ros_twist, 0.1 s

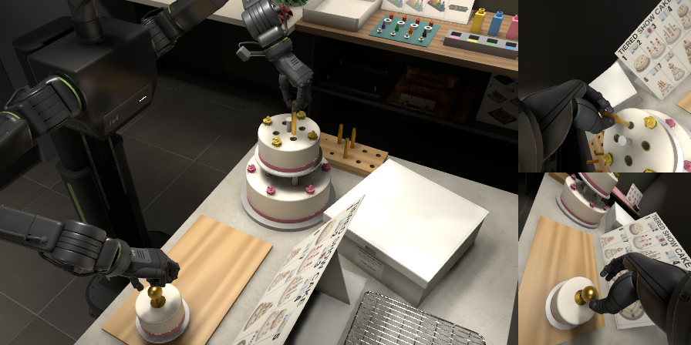R 501 -383 1058, 0 0 -100, 61 79 0, 44, tips 13 11 104, 20 67 105, 5 68 105, -8 34 56, -18 32 50. L 585 68 1228, 0 0 -100, -99 15 0, 5, tips 13 -29 104, 20 -46 105, 5 -47 105, -9 -36 47, -18 -35 43. Base. Camera 949 -733 1811, -37 64 -67, 88 48 -2

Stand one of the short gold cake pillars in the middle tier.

right_twist: {linear: {x: 0.000, y: 0.000, z: 0.000}, angular: {x: 0.00, y: 0.00, z: 0.00}}
right_gripper: {position: 0.044}
right_thumb: {thumb_x: 0.000, thumb_y: 0.000, thumb_z: 0.000}
right_index: {index_x: 0.000, index_y: 0.000, index_z: 0.000}
right_middle: {middle_x: 0.000, middle_y: 0.000, middle_z: 0.000}
right_ring: {ring_x: 0.000, ring_y: 0.000, ring_z: 0.000}
right_little: {little_x: 0.000, little_y: 0.000, little_z: 0.000}
left_twist: {linear: {x: -0.014, y: 0.000, z: -0.019}, angular: {x: 0.00, y: 0.00, z: 0.00}}
left_gripper: {position: 0.000}
left_thumb: {thumb_x: 0.000, thumb_y: 0.000, thumb_z: 0.000}
left_index: {index_x: 0.000, index_y: 0.000, index_z: 0.000}
left_middle: {middle_x: 0.000, middle_y: 0.000, middle_z: 0.000}
left_ring: {ring_x: 0.000, ring_y: 0.000, ring_z: 0.000}
left_little: {little_x: 0.000, little_y: 0.000, little_z: 0.000}
cmd_vel: {linear: {x: 0.000, y: 0.000}, angular: {z: 0.00}}
